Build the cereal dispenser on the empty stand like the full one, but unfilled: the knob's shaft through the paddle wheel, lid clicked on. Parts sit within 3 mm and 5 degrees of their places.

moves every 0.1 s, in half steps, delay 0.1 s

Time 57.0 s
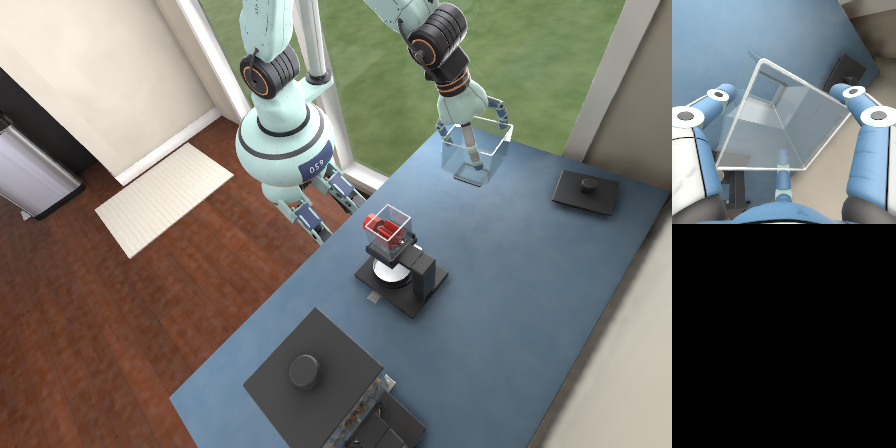C551 R549627392533594495569472433114t500434647i556531647m444531647e471518437

R444402451504554498500
R442402447501562498500
R442406447499568502500
R443410445498572506500
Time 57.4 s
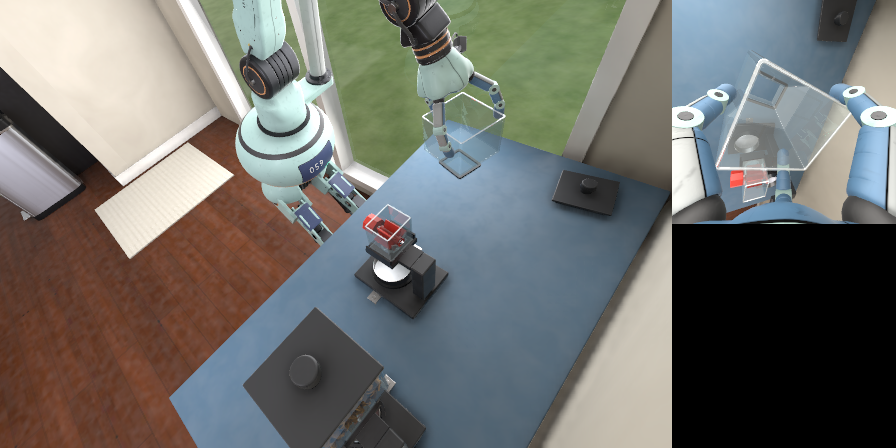C551 R537606381529594483536472411114t500434647i556531647m444531647e459512444

R444414444498574506500
R443418442497574505500
R438426439497572505500
R435432432495572504500
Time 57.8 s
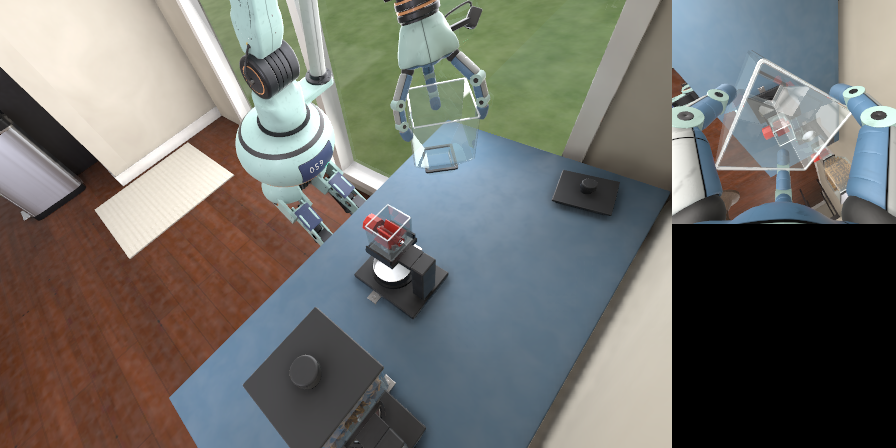C551 R524588368513595470486472405114t500434647i556531647m444531647e455510448

R428448425498568503500
R423466419500562503500
R421500417500554500500i484494501m517493501
R425530422498546499500
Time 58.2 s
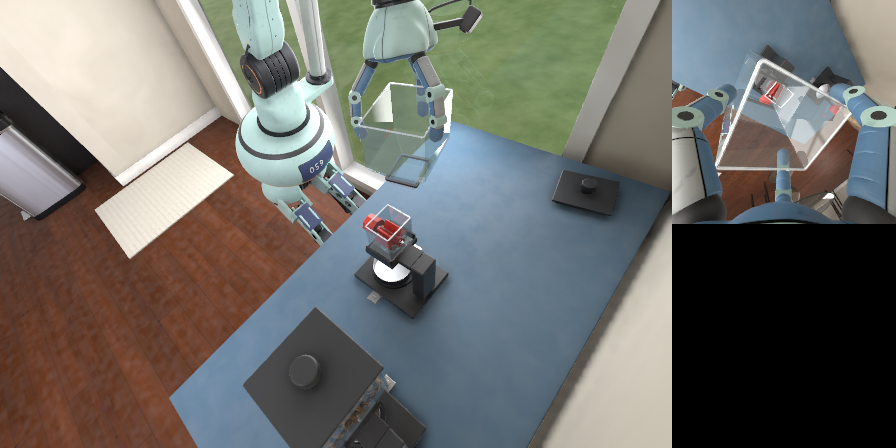C551 R507578352496595468444471423114t500434647i556531647m444531647e456511443

R447548447498530499500
R471552472498518499500
R488536489
hold
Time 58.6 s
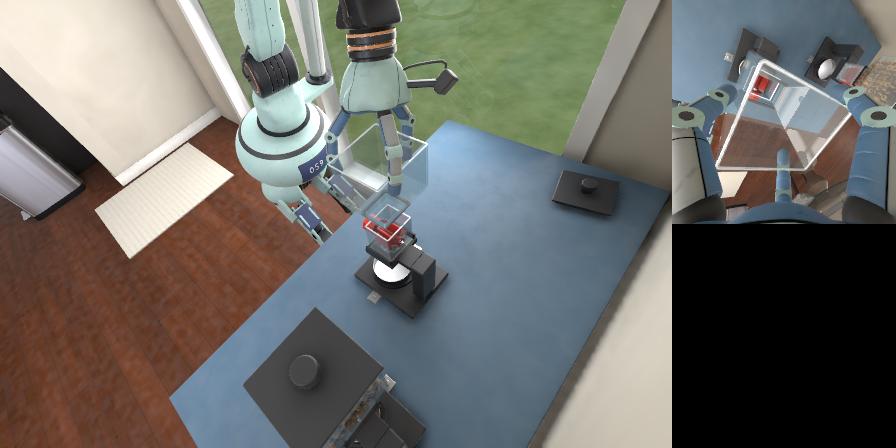C551 R497588342490595469429472436114t500435647i556532647m444532647e458514437

hold
hold
hold
R502514501
R502526501502500501500
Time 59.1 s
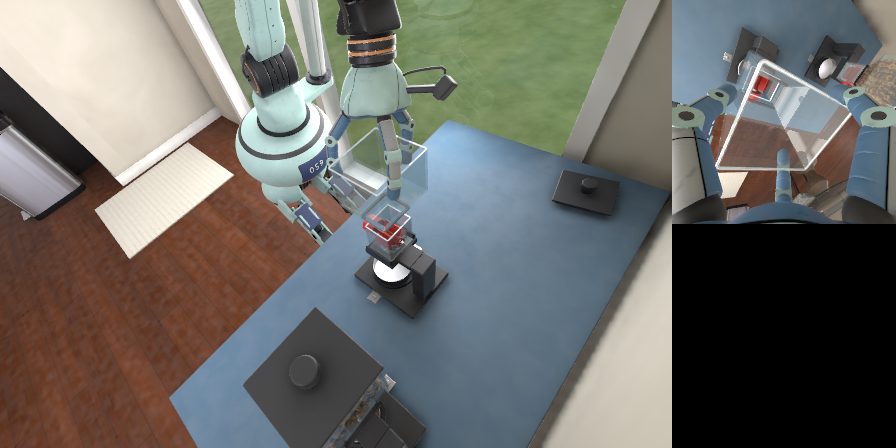C551 R497589342490594468429471436114t500435647i556532647m444532647e458514436

R502528501
R502524501
R499520502
R499516502
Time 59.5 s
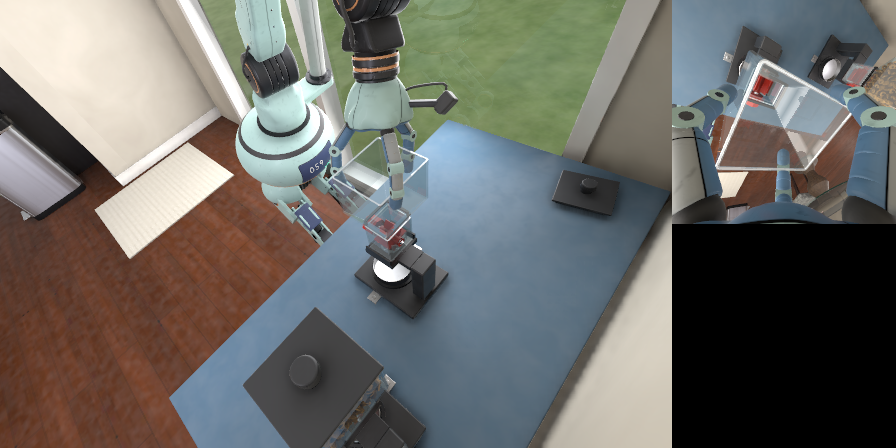C551 R497594342490595469429471436114t500435647i556532647m444532647e459515435

R500510500
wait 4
Rt500505501i492496501m509496501
Rt500499500i500500501m500500501
R500500500t500498500i502501500m498501500
Rt500496500i503502500m497502500
Rt500493500i505503500m495503500
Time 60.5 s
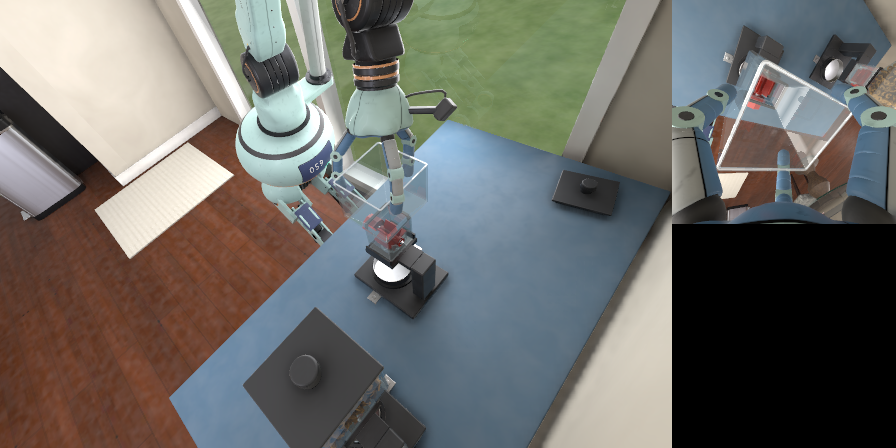C551 R497597342490595469429471436117t500434647i558533647m442533647e460515435

Rt500495500m495503500
Rm497502500
R502496501t500496500i504502500m496503500
R503480507
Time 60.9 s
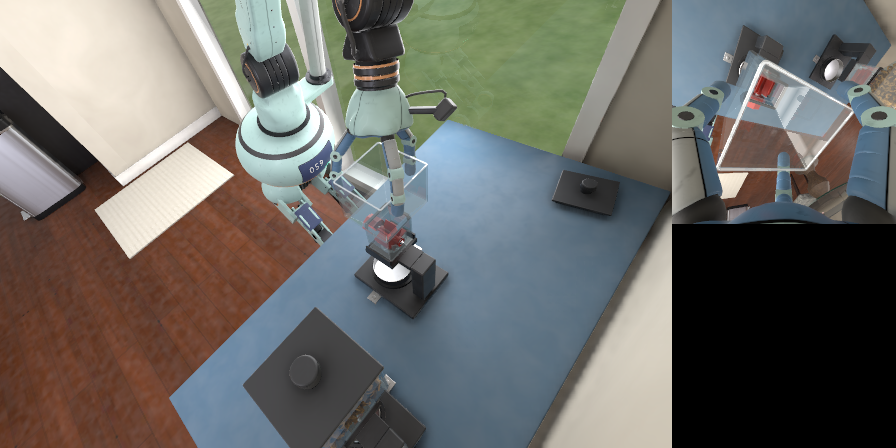C551 R497597342490595469429471436129t500428647i563536647m437536647e460515435

R504462512
R505442521
R512434525500498500500t500509500i494497500m506497500
R535438534500490503500t500513500i490495500m509494500
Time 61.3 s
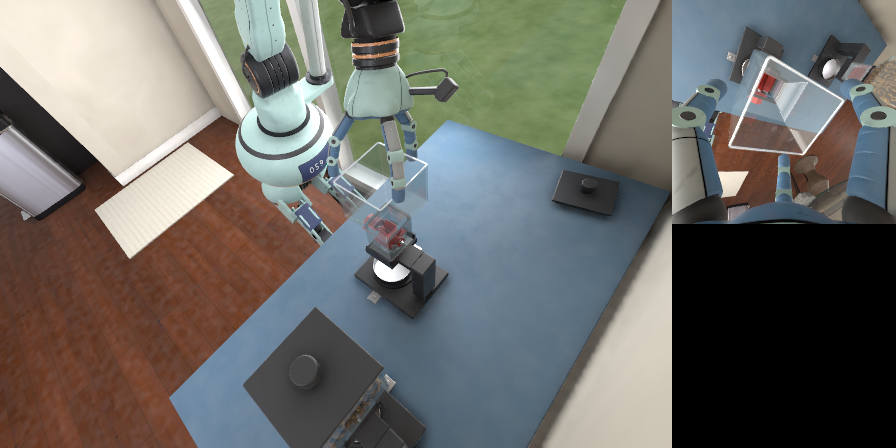C551 R498589345490594469429471436136t500424647i566538647m434538647e458513438

R560448543502480504500i490495500m509495500
R589470548501468506500t500507499i491495499m509495499
R605494549501456506500i491494500m509495500
R613516545501446506500t500503500i490494500m509494500
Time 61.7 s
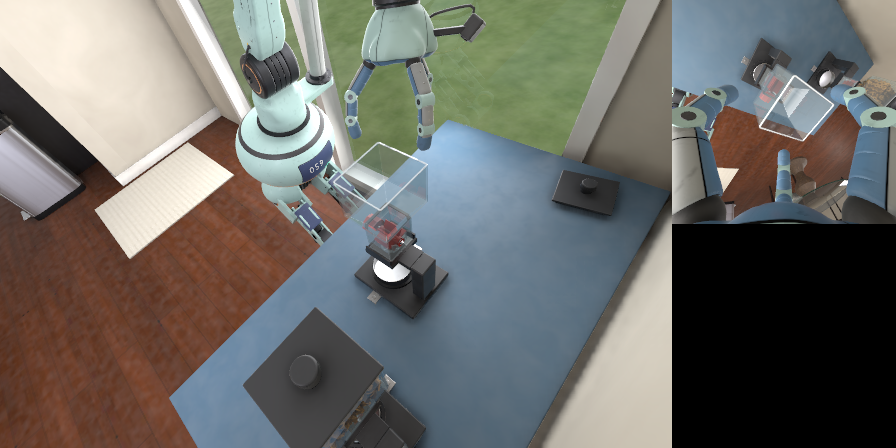C551 R510578353492594468440470426112t500437647i555532647m444532647e459512441

R610534539499440504500t500505500i490494500m510494500
R608550535500434503500t500507500i490494500m510494500
R603562531504428501500t500509500i490494500m510494500
R596570524504426501500t500509500i490494500m510494500
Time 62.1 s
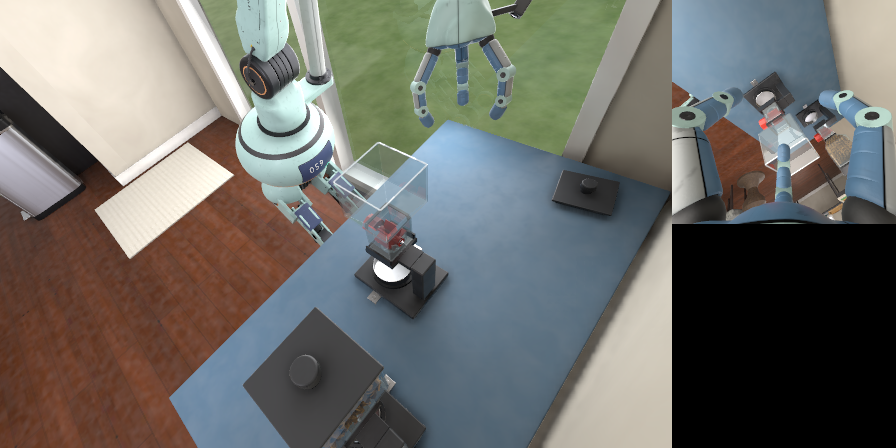C551 R535584363502594467479468408090t500442647i544525647m455526647e466515440

R591576517503426500500t500508500i489494500m510494500
R584582516501424498500t500508500i489494500m511494500
R581586513500424497500t500512500i489494500m511494500
R582590512496422495500t500512500i495497500m506497500
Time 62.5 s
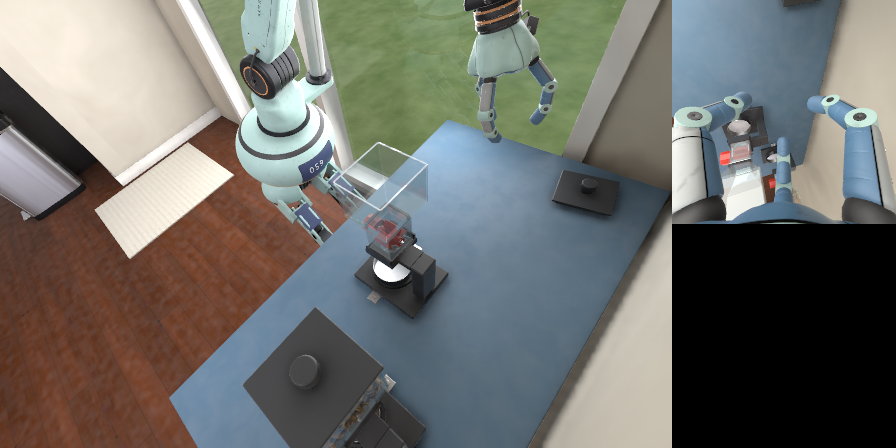C551 R555600368518595475531470410066t500453647i532518647m467519647e475521435

R582588512495424494500t500512500i495497500m505497500
R584588513493428495500t500512500m503498500
R586590514494432498500t500503499i493496498m507496498
R589588516493438500500t500504500i499500500m502499500
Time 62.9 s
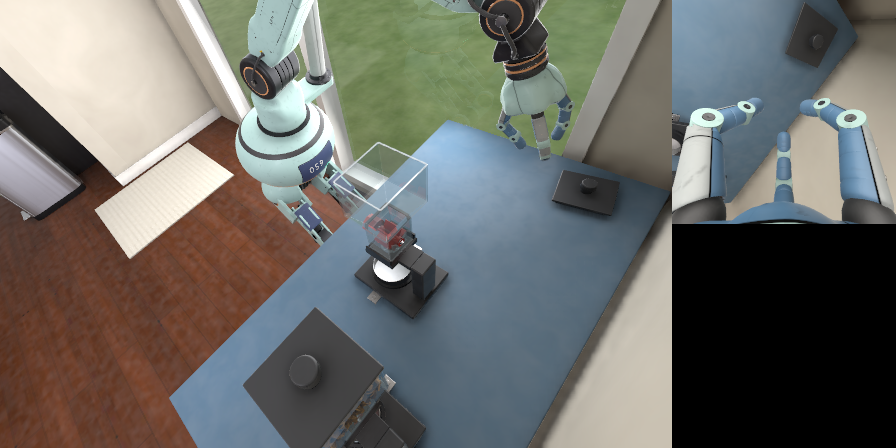C551 R573619371531594487574467441045t500467647i525514647m474515647e486531428

R589586519493444500500t500503499i496498498m505497498
R591584520493452500500t500509498i492495497m508495497
R587578520491460499500t500501500i499499500m501500500
R570562515494472498500t500499501i504502502m496503502
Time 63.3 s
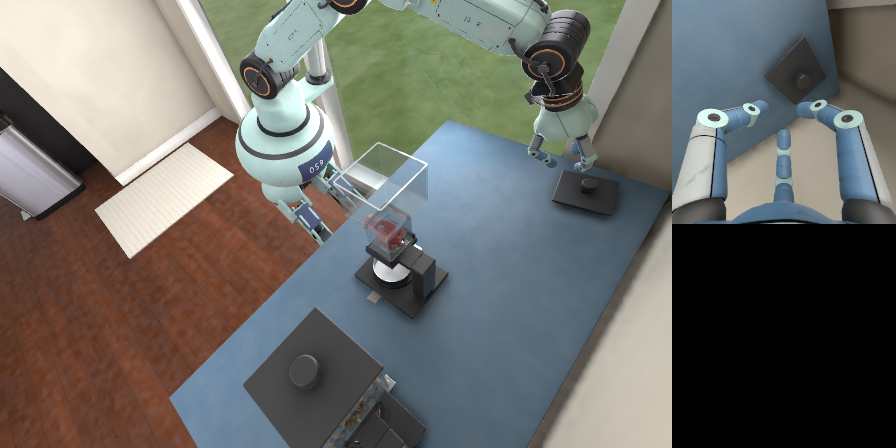C551 R593638376534594496592466478033t500473646i520512645m480511645e501550422

R547544509497484498500m494504502
R523524502
Ri502501500
hold
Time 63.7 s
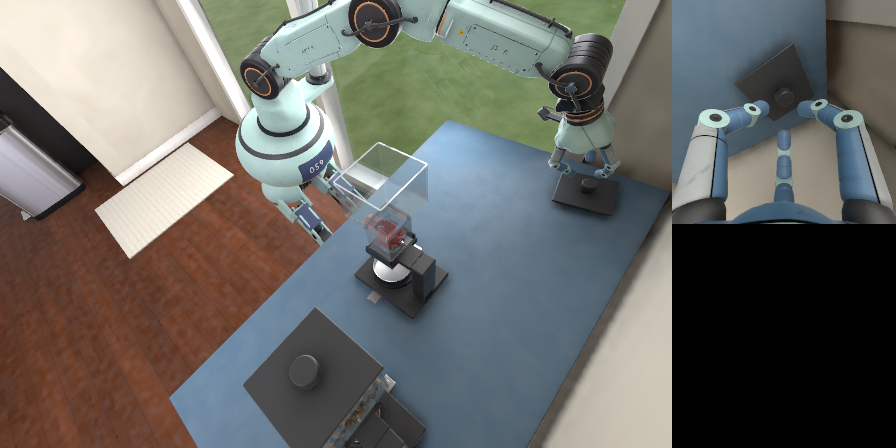C551 R604648379535594498594465493039t500472647i523513647m477514646e509564421

hold
hold
hold
R502504501
R508524499
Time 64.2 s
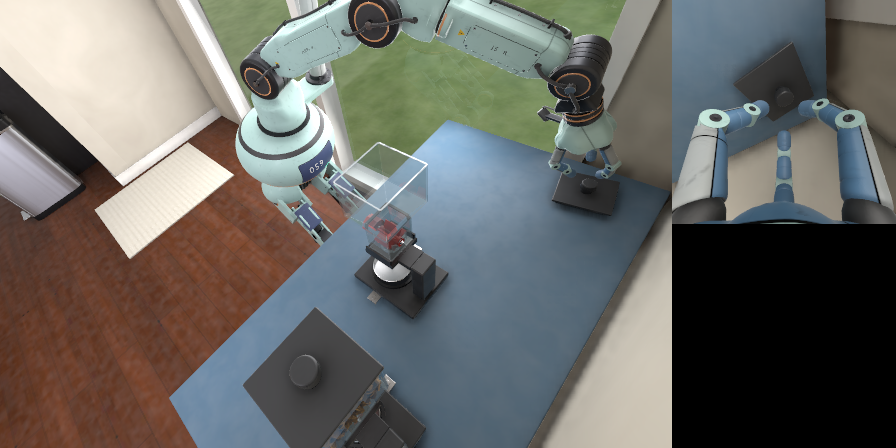C551 R604648379535594498593465492040t500472647i524514647m476514646e509563421

R517544497
R521550498499498502500
R520548499
R514538500
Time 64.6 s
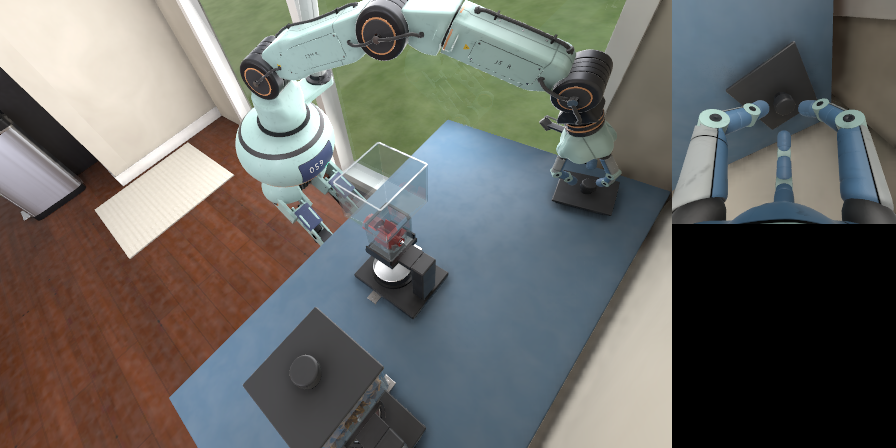C551 R607655379534594498594466493040t500472647i524514647m476514646e512571421

R510528500t500505500i496498500m504498500
R506516499
Rt500505500i496498500m504498500
R500502500t500505500i496498500m504497500
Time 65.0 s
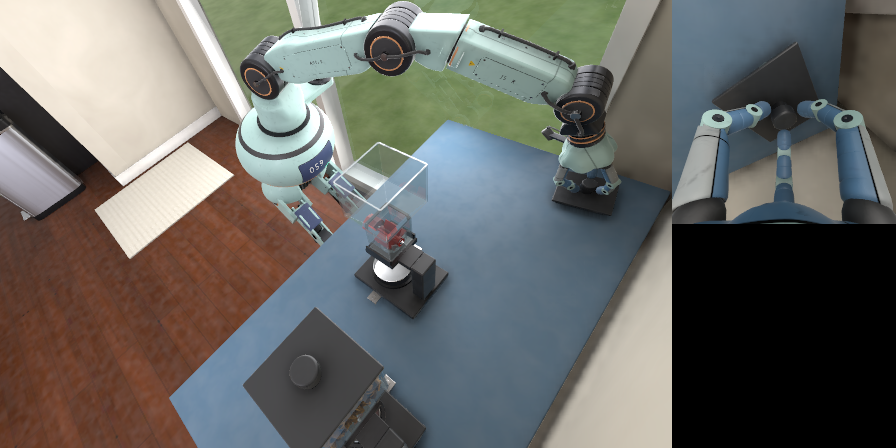C551 R609662379534594498594466493034t500475647i522513647m478513646e514578420

Rt500505500i496498500m504497500
Rt500505500i496497500m504497500
Rt500501499i499499499m501499499
Rt500506497i493495496m507496496
Rt500511495i486492493m513492493
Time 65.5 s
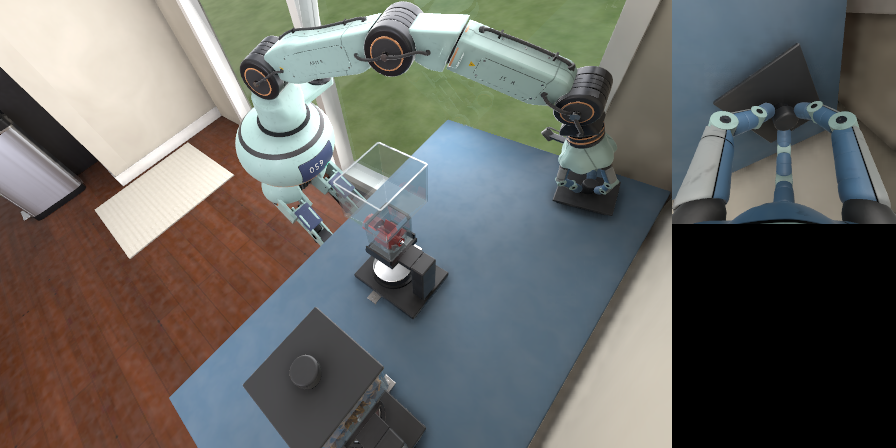C551 R609662379534594498594466493027t500479647i519511647m482511646e514578421

Rt500514494i483490491m516491491
hold
hold
R501474498
R497446498500502500500
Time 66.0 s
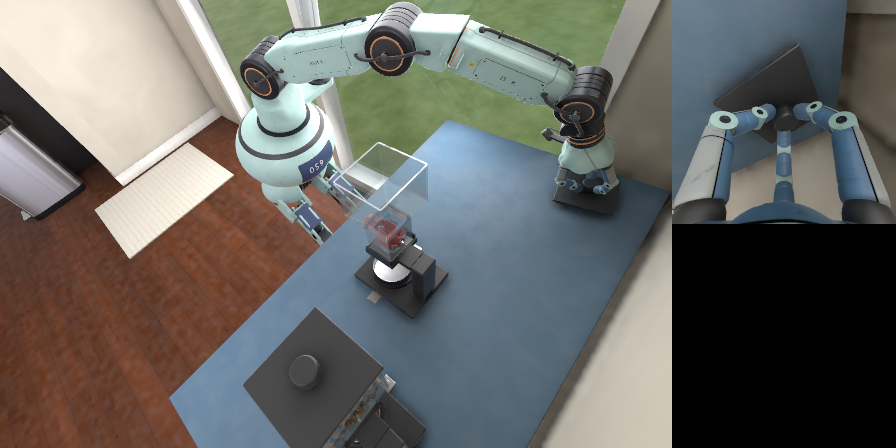C551 R609662379534594498594466493024t500480646i518510646m482510646e514578421

R480424493501508498500
R459412488503512500500
R438406481503520500500
R424406476503528500500
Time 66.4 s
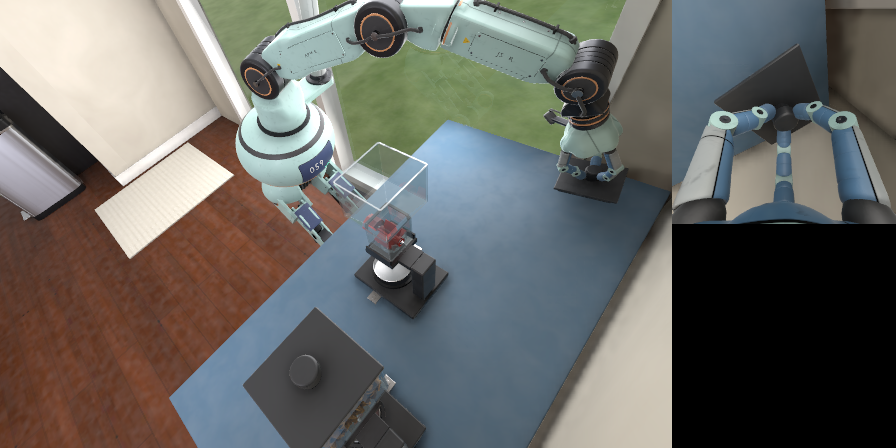C551 R605647377535594497593465488024t500480646i518510646m483510646e510565421

R415404474504534501500
R414404476504538501500
R414406473502544501500
R414404473500548503500
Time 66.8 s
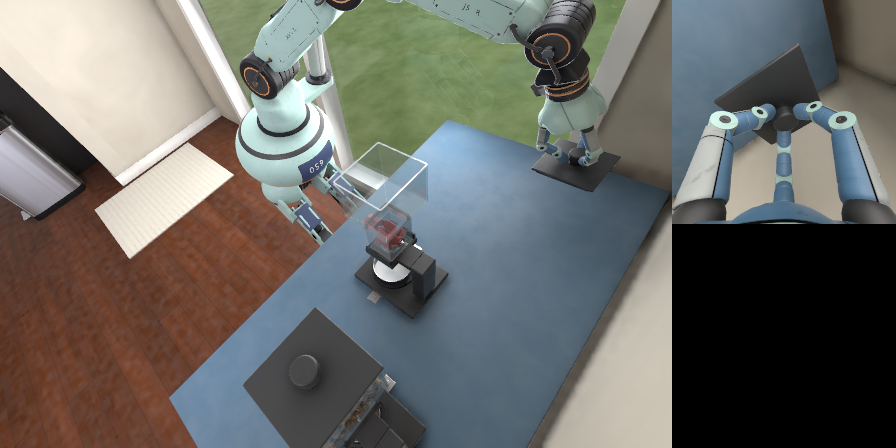C551 R588627371534594491587465466024t500480646i518510646m483510645e496543424

R416406473502550504500
R416406473503552507500
R416406473501556508500
R416406473500558507500
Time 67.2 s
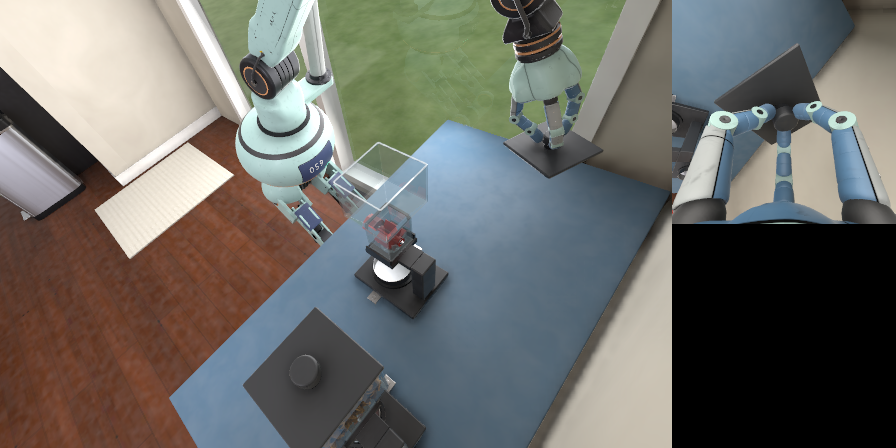C551 R569606365527594480569467436024t500480646i518510646m483510645e483528429

R415406472498558506500
R413408470497556508500
R410410468495556507500
R408414467494556505500
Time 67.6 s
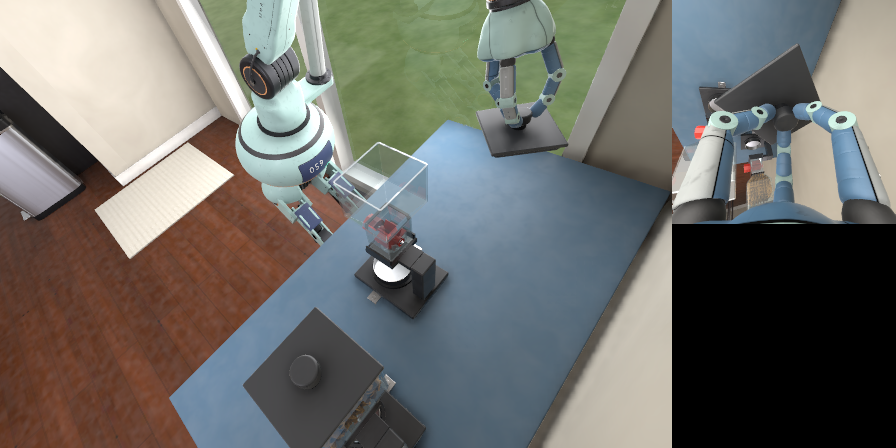C551 R550586359512595471539468413024t500480646i518510646m483510645e475521433

R403422468495552504500
R398434467499548502500i484492492m515492493
R389452463500544500500
R381472460500540500500
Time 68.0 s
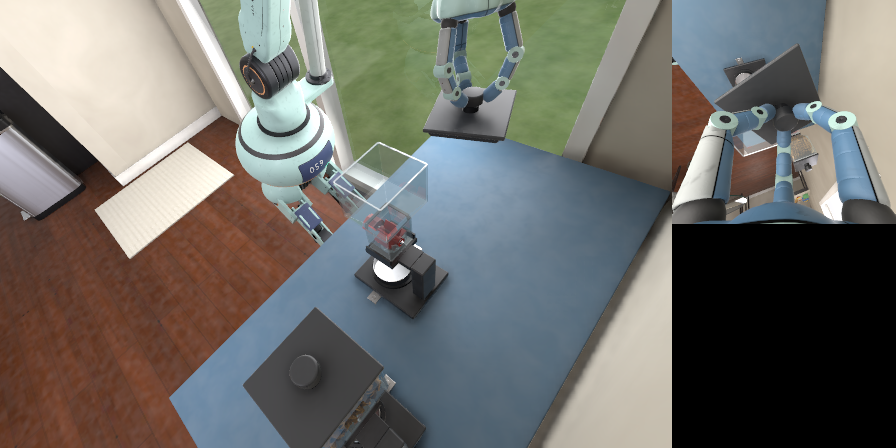C551 R529569352499594466504466406024t500480646i518510646m483510646e468517435

R382504463500536500500
R390528469498530499500
R420546478498520499500
R453552487500512500500
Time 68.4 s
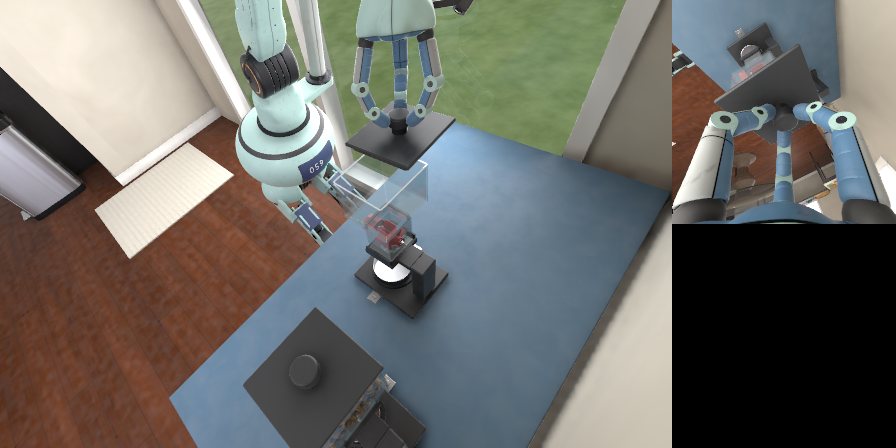C551 R504569344491594467479466408024t500481646i518510646m483510646e459514437

R480534493
hold
R500500500
hold
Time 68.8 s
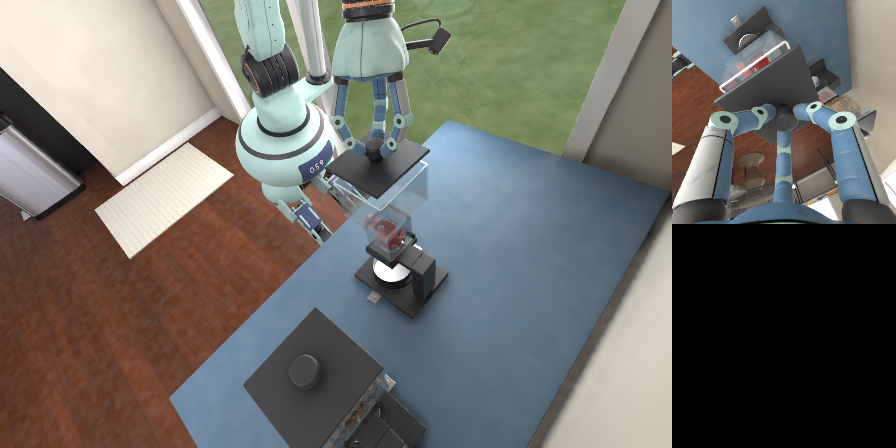C551 R497576342490594468474466409024t500481646i518510646m483510646e458513438

hold
hold
R500512500502500497500
R500524500505500493500
R500526500
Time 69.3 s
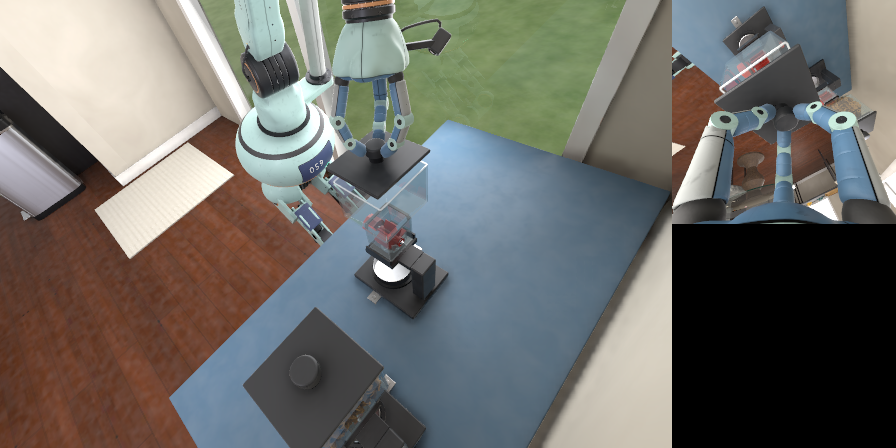C551 R497577343490594469474467409024t500481646i518510646m482510646e458513437

R499522502
R499520502
R499520502
R500518500
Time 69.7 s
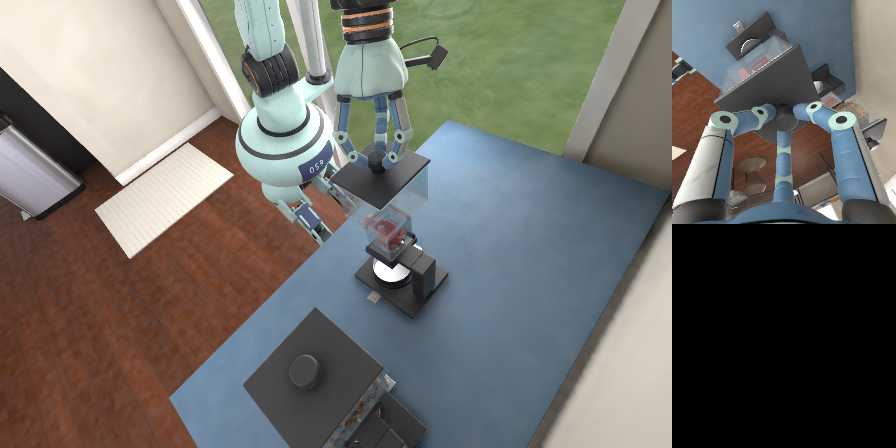C551 R497582343492595470473469409024t500481646i518511646m483510646e458513437

R501522498
R501522498
R500520497
hold
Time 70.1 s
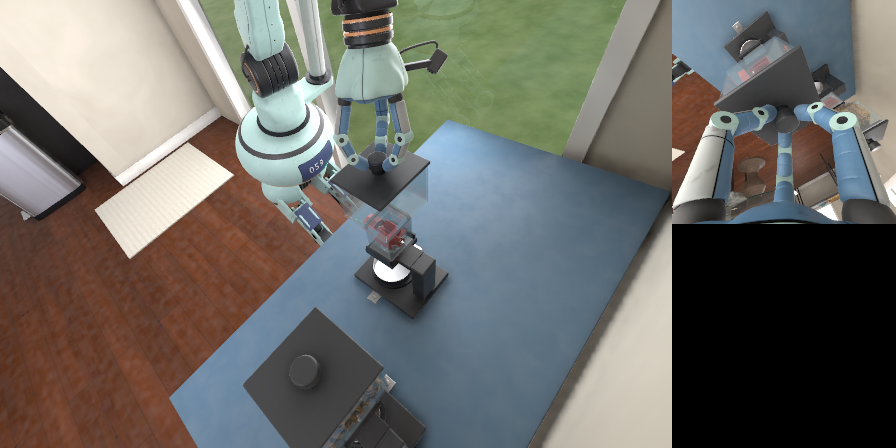C551 R497583343492595469473468409024t500482645i517512646m483512646e458513437

hold
R501502498
R500486500500500500500
R500486500
hold
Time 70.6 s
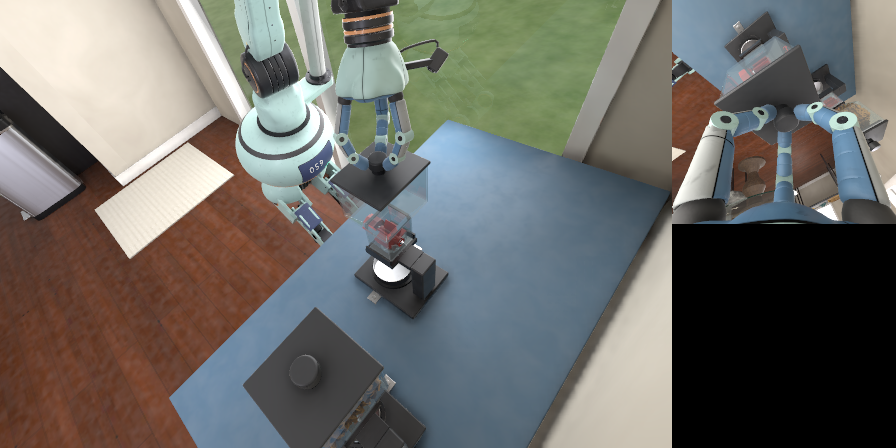C551 R497583343492595469473468409024t500481646i518511646m482511646e457513438

hold
hold
hold
hold
R500504500
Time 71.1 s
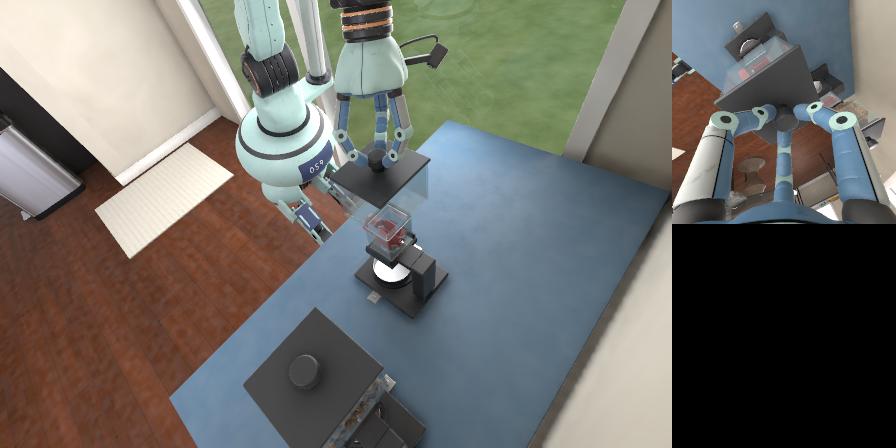C551 R497581343492595469473468409024t500481646i518511646m482511646e457513438

R500510500t500509496i488493494m512493494
Rt500503499i496498499m504498499
Rt500499500i501501500m499501500
Rt500497500i503501500m497501500
Rt500496500i503502500m496502500
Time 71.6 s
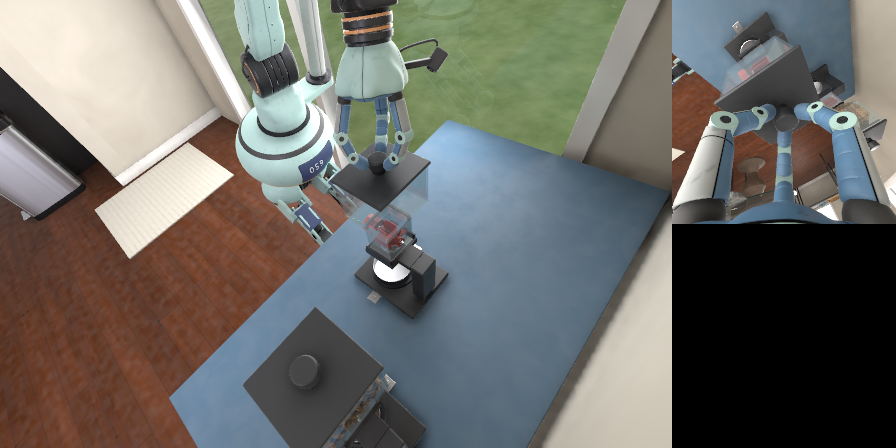C551 R497583343492595469473468409026t500480646i519512647m482512647e457513438

hold
Rm499501500
Rt500498500i501500500m499500500
Rt500498500
Rt500498500
Ri501500500
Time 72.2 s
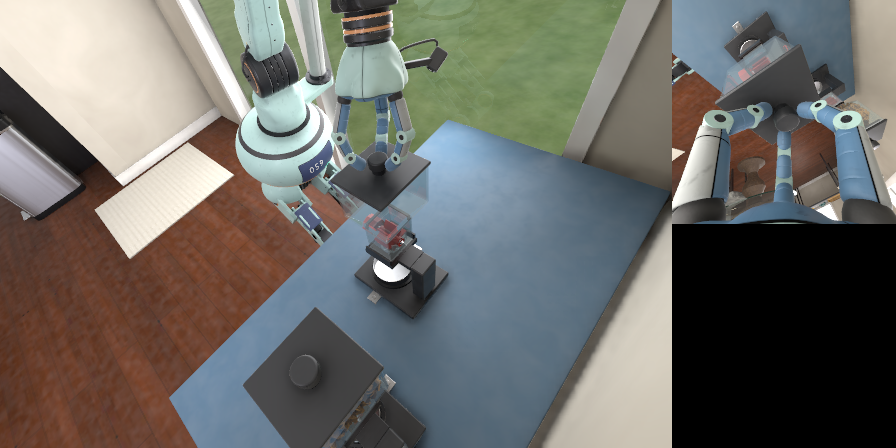C551 R497583343492595469473468409035t500475646i522513647m478513647e457513438

Rt500499500
hold
R502498501t500498500i502501500m498501500
R503482507
R500462514
R485454521
R467458526
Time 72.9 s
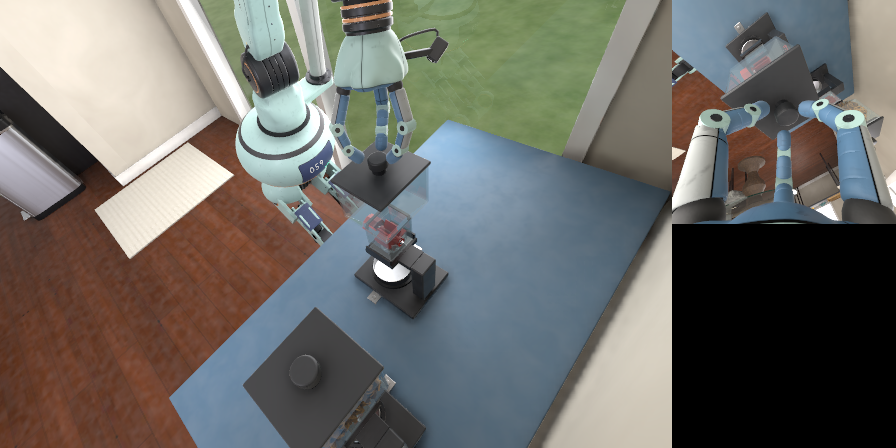C551 R498579344492595469473468409039t500473646i524514647m476514647e457512439

R448464529
R432470533
R427474534
R428476532
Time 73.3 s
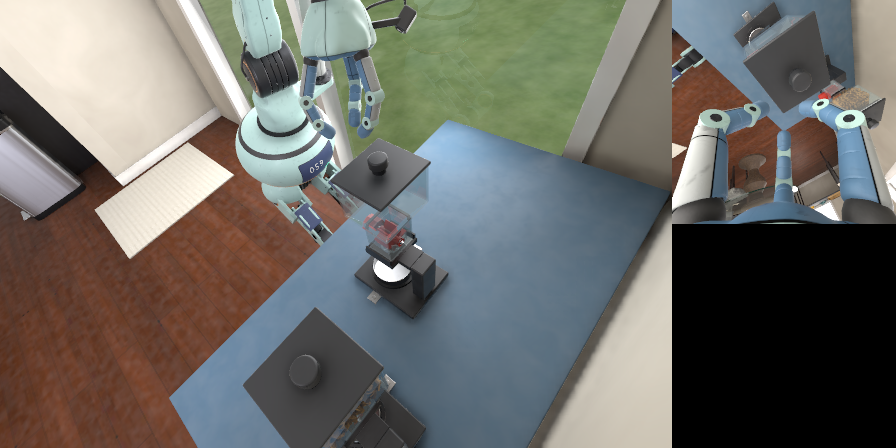C551 R487571351493595469473468409040t500472646i524514647m476514647e451509448

R440480526
R457484519
R477490511
hold
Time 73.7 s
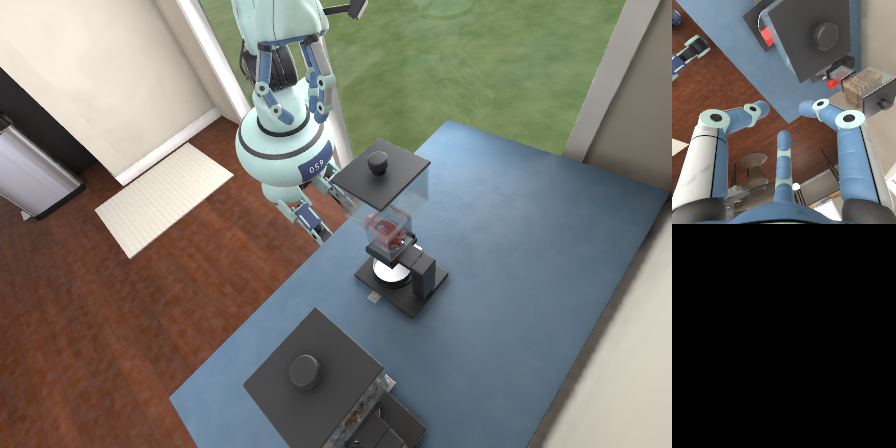C551 R474566356493595469473468409040t500472646i524514647m476514647e446507458

hold
hold
hold
hold
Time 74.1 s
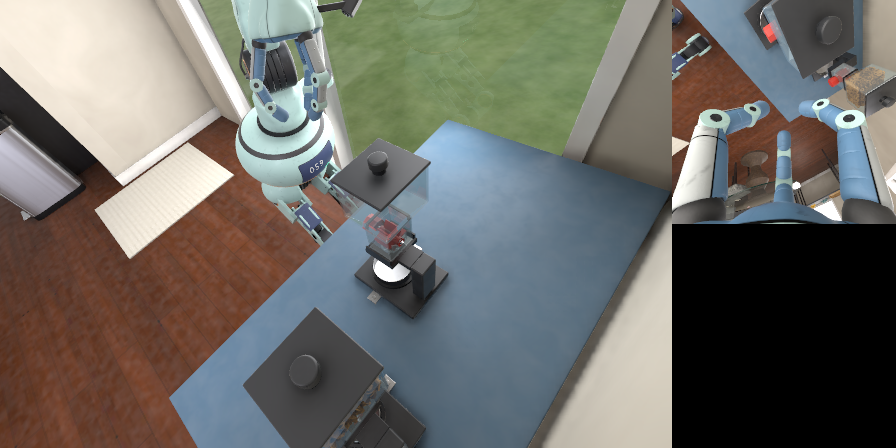C551 R473565357493595469473468409040t500472646i524514647m476514647e446507459

hold
hold
hold
hold
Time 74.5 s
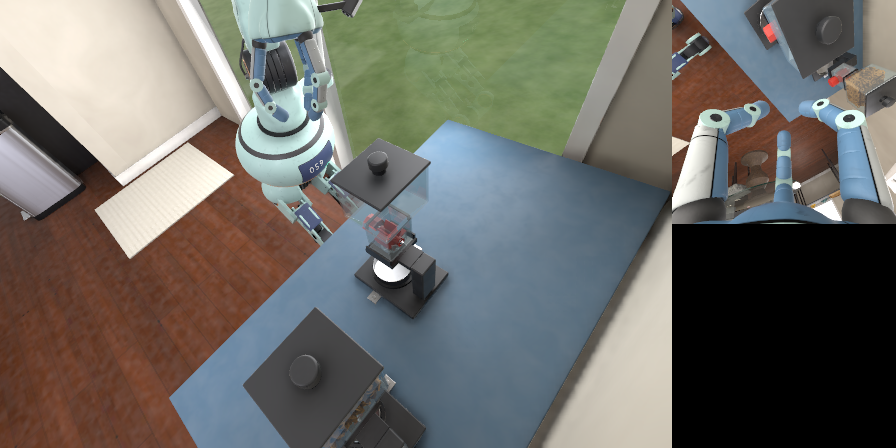C551 R473565357493595469473468409040t500472646i524514647m476514647e446507459

hold
hold
hold
hold
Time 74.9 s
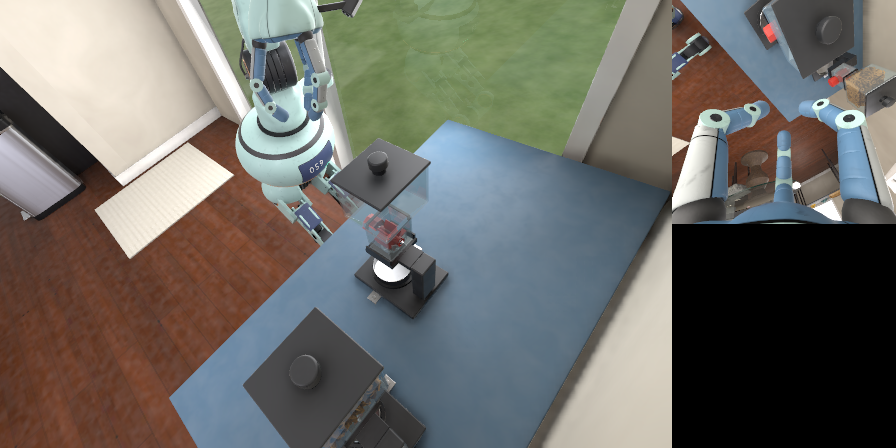C551 R473565357493595469473468409040t500472646i524514647m476514647e446507459

done
